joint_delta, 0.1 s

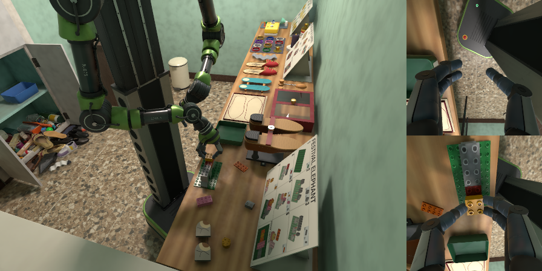R joints -55 -19 104 -22 -53 -144, 279 8 94, -4 -3 -100, -89 -44 5, 25, tips 0 -20 144, 12 22 146, -12 22 146. L joints -62 -41 114 40 -82 73, 61 109 93, 0 0 -100, -94 -35 0, 43, tips 0 30 146, 12 -30 147, -12 -30 147. Torso joints 816. Base. Camera 803 -517 869, -54 52 -66, 74 67 -8

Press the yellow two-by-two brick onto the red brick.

R498501492495506503485t500528487i500475490m500475490 L500500500500500500499t500500500i500501500m500501500 B500500500
